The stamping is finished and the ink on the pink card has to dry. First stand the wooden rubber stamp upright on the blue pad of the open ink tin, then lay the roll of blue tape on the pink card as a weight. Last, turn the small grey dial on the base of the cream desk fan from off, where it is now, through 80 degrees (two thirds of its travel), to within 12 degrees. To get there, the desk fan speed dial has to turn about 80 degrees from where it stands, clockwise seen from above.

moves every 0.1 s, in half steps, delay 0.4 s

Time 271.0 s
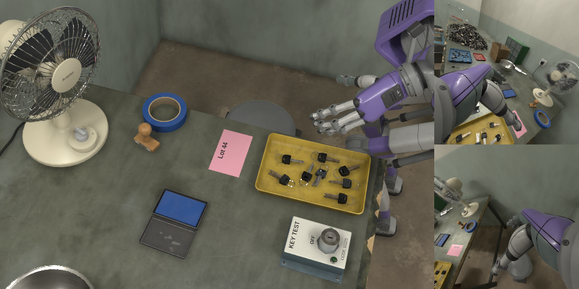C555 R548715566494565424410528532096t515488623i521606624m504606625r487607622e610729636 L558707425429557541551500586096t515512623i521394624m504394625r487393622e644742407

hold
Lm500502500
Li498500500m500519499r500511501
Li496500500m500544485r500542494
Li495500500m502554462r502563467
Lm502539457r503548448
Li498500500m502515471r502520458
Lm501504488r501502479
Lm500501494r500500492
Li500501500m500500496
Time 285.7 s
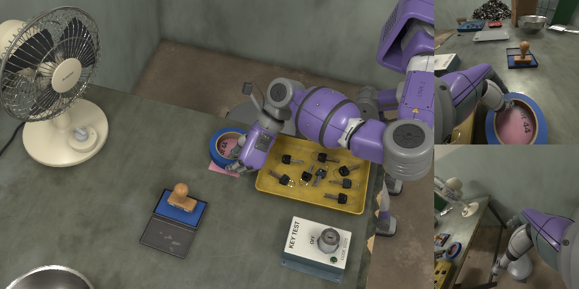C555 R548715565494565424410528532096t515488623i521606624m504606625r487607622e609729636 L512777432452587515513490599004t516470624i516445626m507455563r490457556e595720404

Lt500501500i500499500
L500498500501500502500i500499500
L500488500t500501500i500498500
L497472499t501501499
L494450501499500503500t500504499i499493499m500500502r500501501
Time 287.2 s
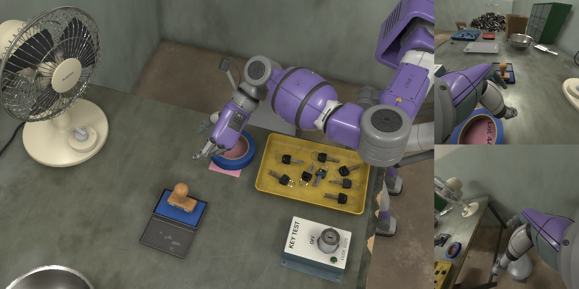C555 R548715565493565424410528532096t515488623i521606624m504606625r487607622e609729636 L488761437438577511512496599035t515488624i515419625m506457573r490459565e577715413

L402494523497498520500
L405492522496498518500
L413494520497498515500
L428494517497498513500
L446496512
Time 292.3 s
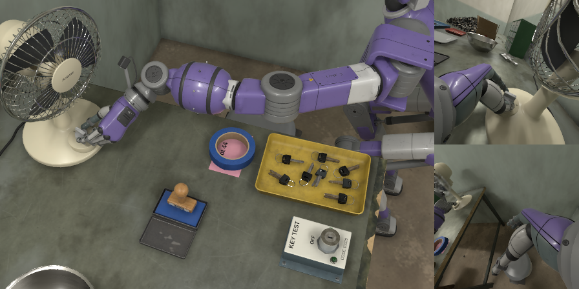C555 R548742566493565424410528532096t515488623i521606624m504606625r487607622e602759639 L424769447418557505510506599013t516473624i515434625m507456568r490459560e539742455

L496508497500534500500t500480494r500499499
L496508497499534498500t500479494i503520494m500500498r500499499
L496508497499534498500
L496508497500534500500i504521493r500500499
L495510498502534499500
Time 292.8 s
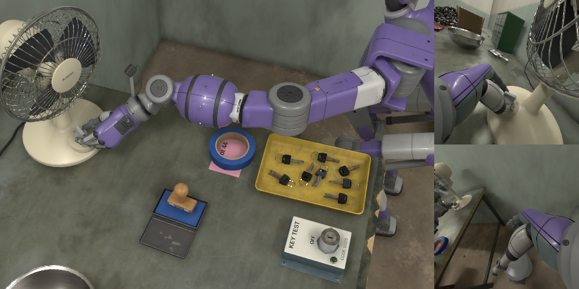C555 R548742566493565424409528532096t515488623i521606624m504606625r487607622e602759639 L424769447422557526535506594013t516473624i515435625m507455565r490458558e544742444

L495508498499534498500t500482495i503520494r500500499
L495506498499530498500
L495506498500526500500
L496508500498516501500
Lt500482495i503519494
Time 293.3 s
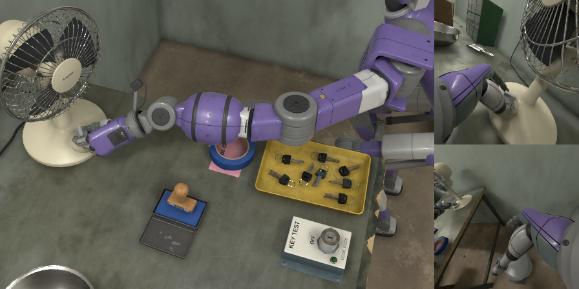C555 R548742565493565424410528532096t515488623i521606624m504606625r487607622e602759639 L424769446434557549562505578013t516473624i516434626m507455563r490457556e546743440

L497508504500502500500t499483495i502517494
Lt499484496i502517495
Li502516495
Lt500483495i503517495
hold
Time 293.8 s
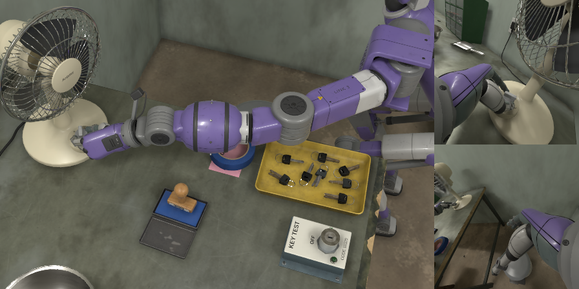C555 R548742566493565424410528532096t515488623i521606624m504606625r487607622e602759639 L424768446440557556571506570013t516473624i515435626m507455563r490457556e545746442

Lt499484496i502515496
L499506503498500496500t500493499i501507499
Lt500501500i499500500
Lt500501500i500499500
Lt500502500i500499500
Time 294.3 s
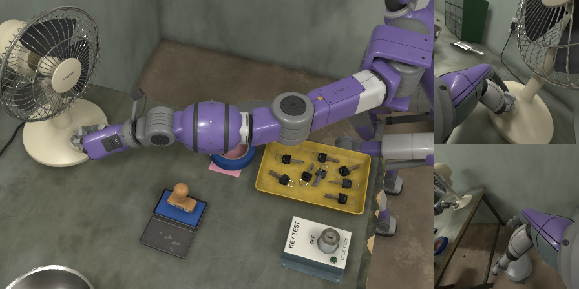C555 R548742565493565424410528532096t515488623i521606624m504606625r487607622e602759639 L423768446440556556571506570013t516474624i515435626m507455563r490457556e545746442

L499504503501500502500t500502500i501498500
Lt500504500i500497500
L501500502500494500500t500504500i500494499m500501505r500502504
L501500502499482498500t499503500m500500506r500503506
L504500503500474500500t499501500i500497500m500500506r500502506
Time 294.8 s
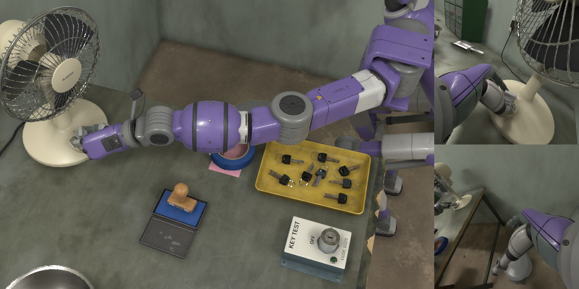C555 R548742566494565424410528532096t515488623i521606624m504606625r487607622e602759639 L423769447440557556571505570017t516476625i515432626m507455563r490457556e544746442

L504500503500470500500m499500506r500500505
L502500504502468499500r500500504
L501500506500468500500i500501500m500500503
L502500504501468502500
L500500504501466502500m500500501r500500501
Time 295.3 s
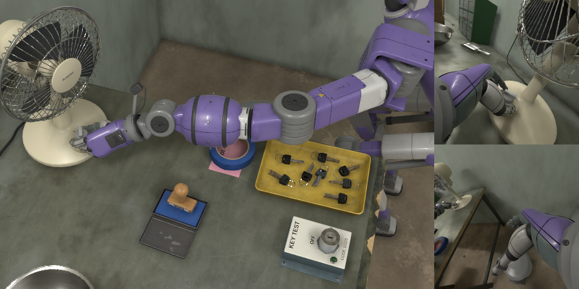C555 R548742565494565424410528532096t515488623i521606624m504606625r487607622e602759639 L424770447432558545558506581024t515480625i515426626m507456571r490460563e546742440

L501500506500466500500
L501500506500468500500
L501500506500470500500
L500500504500470500500
L499500503500480500500
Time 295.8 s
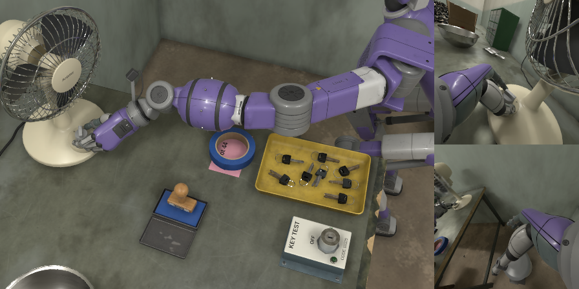C555 R548743566494565424410528532096t515488623i521606624m504606625r487607622e602759639 L424769447421557522530505595023t515480625i515427626m506456574r490460566e543740446

L501502502500492500500
hold
hold
hold
hold
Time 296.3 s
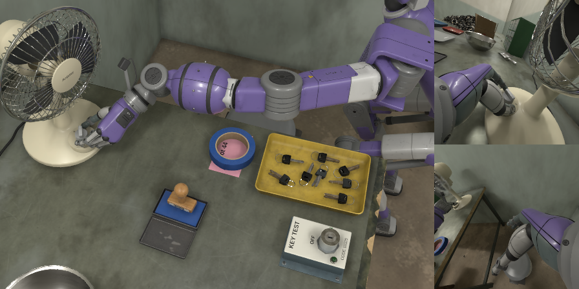C555 R548742565494565424410528532096t515488623i521606624m504606625r487607622e602759639 L424769447418557506510505599023t515480625i515427626m506456574r490460566e539741455

hold
L500498500499500498500t500497500i500503500
Lt500494500i500506500
Li500506500
Lt500495500i500506500
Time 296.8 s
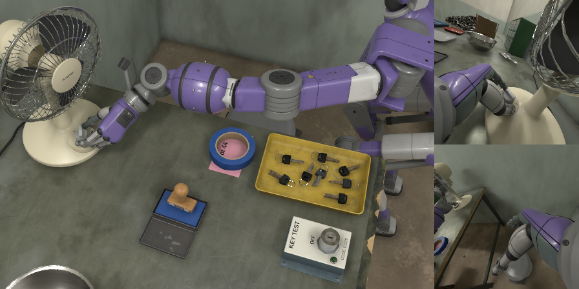C555 R548742565494565424410528532096t515488623i521606624m504606625r487607622e602759639 L424769447418557505510505599023t515480625i515427626m506456574r490460566e539741455

Lt500499500i500503500
Lt501493498i501508498m500500499r500500499
Lt501485496i502515495m500500497r500500497
L498502501500502500500t502480494i503520493
L499500498500512500500m500500497r500500497
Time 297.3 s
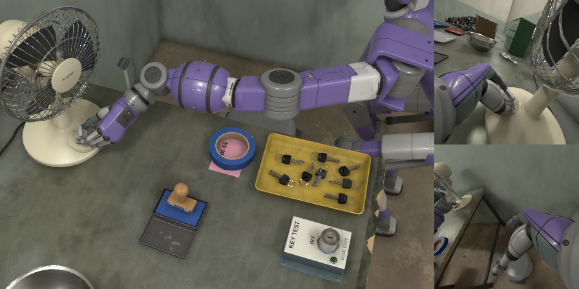C555 R548742565494565424410528532096t515488623i521606624m504606625r487607622e602759639 L424769447418557505510506599016t515475625i515432626m506456574r490460566e539740456

L501500497500522500500t501480494i502520494m500500497r500500497
L500500496500528500500m500500497r500500497
L497500495500532500500i503520494m500500497r500500497e518508457
L499500494502534499500
L499502494502532499500m500500497r500499497
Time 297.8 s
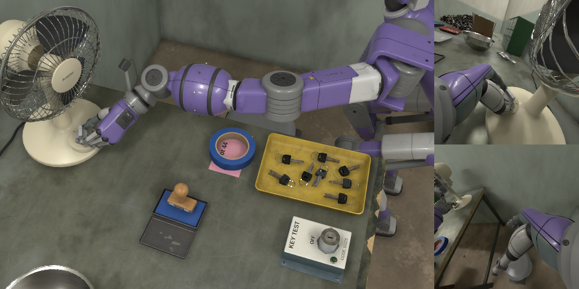C555 R548742565494565424410528532096t515488623i521606624m504606625r487607622e602759639 L424769447419557512519506598013t515473624i515434625m506456570r490460562e541740451

L498502496500532500500
L498502496500532500500i503520493m500500497
L498502496500534500500m500499498r500499499
L497500495500534500500
L497500495500530500500
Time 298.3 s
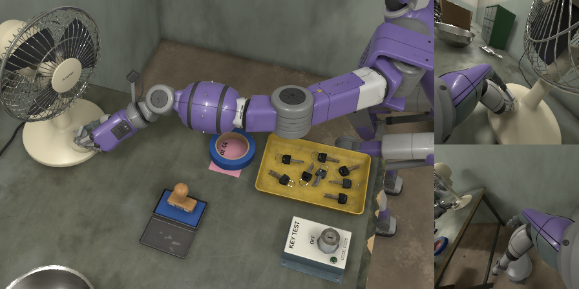C555 R548742566494565424410528532096t515488623i521606624m504606625r487607622e602758639 L424769447427558536547505588013t515473624i515433626m506456565r490459557e545741442

L498498496500526500500m500500499r500499499
L499500498498516501500
hold
hold
hold
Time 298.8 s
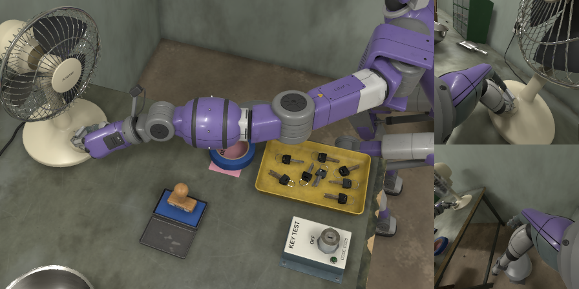C555 R548743566494565424410528532096t515488623i521606624m504606625r487607622e602758639 L423769447440557555570504571013t515473624i515434625m506455563r490458556e545745442

hold
hold
Lt502482495i503519494
L500498500499500498500t501491498i501509498
Lt499500500i499500500
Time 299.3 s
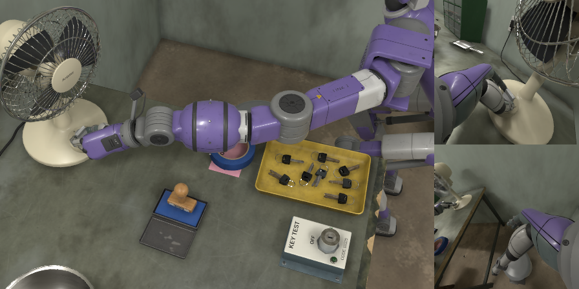C555 R548742565494565424410528532096t515488623i521606624m504606625r487607622e602758639 L423769447441558556572505570013t515473624i515433625m506455562r490457556e544745443

Lt500501500i500499500
L500500500501500502500t500501500i500499500
Lt501502500i501499500
L502498499t500503500i500497500
L506488495t500509500i500491500m500501505r500502504
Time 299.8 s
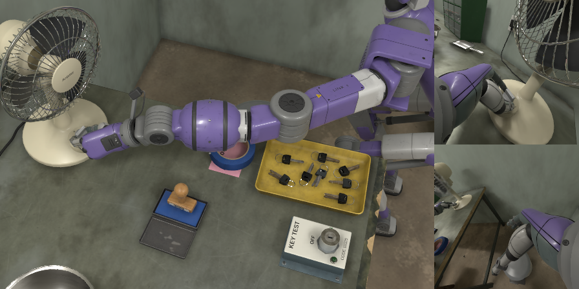C555 R548742565494565424410528532096t515488623i521606624m504606625r487607622e602758639 L423769447441558556572505570016t514474624i515431626m506455562r490457556e544745443

L515474490t500514500i500487500m500501506r500501505
L536460486500496500500t500513500i500488500m500500506r500501505
L558456481500490500500m500500506r500501506
L576456481502486499500m500500505r500501505
L584460484502486499500m500500504
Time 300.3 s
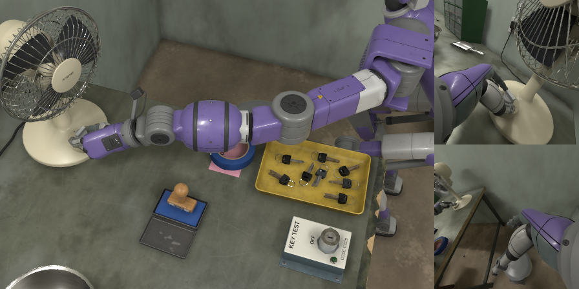C555 R548743566494565424410528532096t515488623i521606624m504606625r487607622e602758639 L425766446441558556572505570029t515484624i515422626m506456567r490459559e546743440

L575468488500488500500
L556476491500490500500r500500501
L531486495
hold
hold
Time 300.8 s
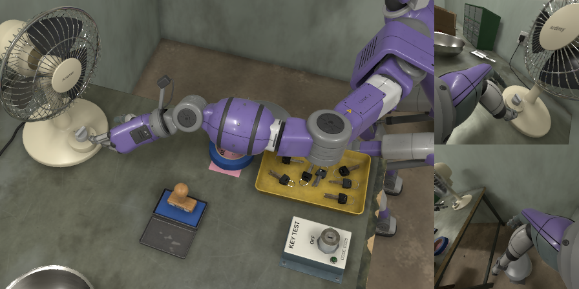C555 R548742566494565424410528532096t515488623i521606624m504606625r487607622e602759639 L443755441434557549563506578041t515492624i515415626m506456574r490460565e564737420

hold
hold
L500500500
hold
hold
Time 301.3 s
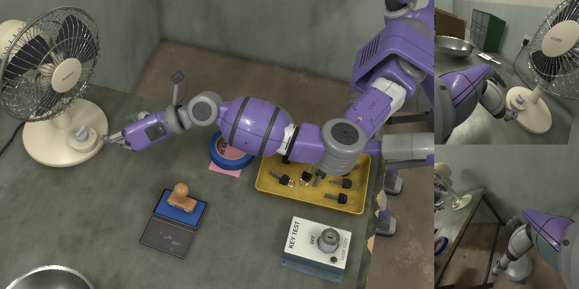C555 R548743565494565424410528532096t515488623i521606624m504606625r487607622e602758639 L447753440433557548561505579041t515492624i515415626m506456574r490460566e567738418

hold
hold
hold
hold
hold
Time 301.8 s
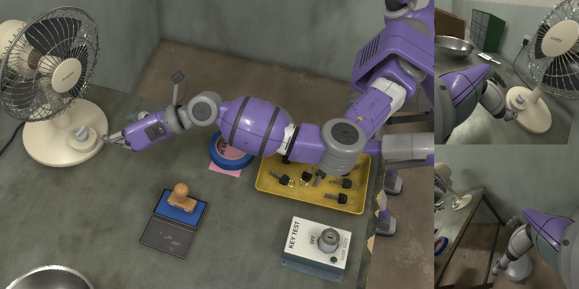C555 R548742565494565424410528532096t515488623i521606624m504606625r487607622e602758639 L447753440433557548561505579041t515492624i515415626m506456574r490460566e567738418

hold
hold
hold
hold
hold
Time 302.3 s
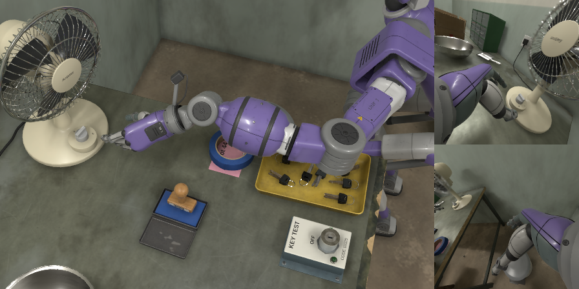C555 R548742566494565424410528532096t515488623i521606624m504606625r487607622e602758639 L447753440433557548561505579041t515492624i515415626m506456574r490460566e567738418

hold
hold
hold
hold
hold
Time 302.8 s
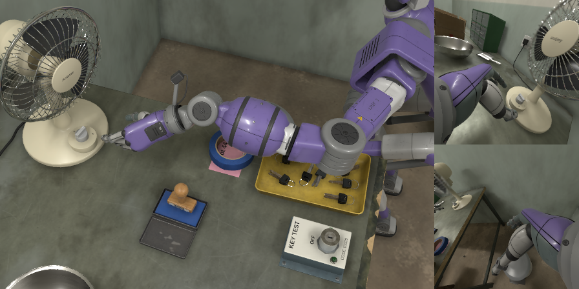C555 R548742566494565424410528532096t515488623i521606624m504606625r487607622e602758639 L447753440433557548561505579041t515492624i515415626m506456574r490460566e567738418

hold
hold
hold
hold
hold
